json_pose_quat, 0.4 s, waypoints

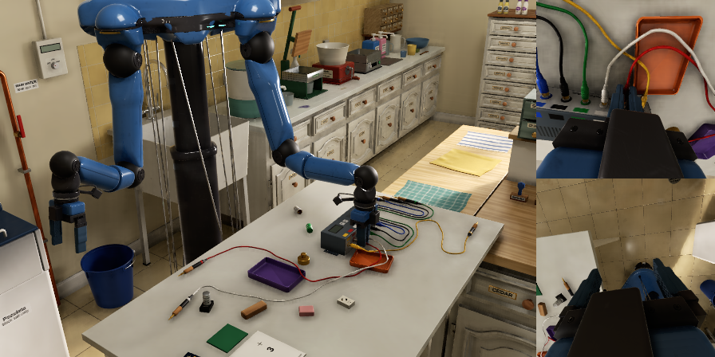R 407 -438 182, 18 -12 -98, -76 -64 -6, 94. L 455 438 38, 0 0 -100, 60 -80 0, 11. Base. Camera 1769 -247 918, -88 25 -41, 29 96 -3
{"right": {"position": [0.407, -0.438, 0.182], "rotation": [0.018, 0.899, -0.423, 0.109], "gripper": 0.094}, "left": {"position": [0.455, 0.438, 0.038], "rotation": [0.001, -0.949, -0.314, 0.001], "gripper": 0.011}, "base": [0.000, 0.000, 0.000]}

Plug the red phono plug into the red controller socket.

{"right": {"position": [0.406, -0.438, 0.181], "rotation": [0.015, 0.900, -0.421, 0.110]}, "left": {"position": [0.445, 0.430, 0.038], "rotation": [0.000, -0.949, -0.315, -0.001], "gripper": 0.000}}
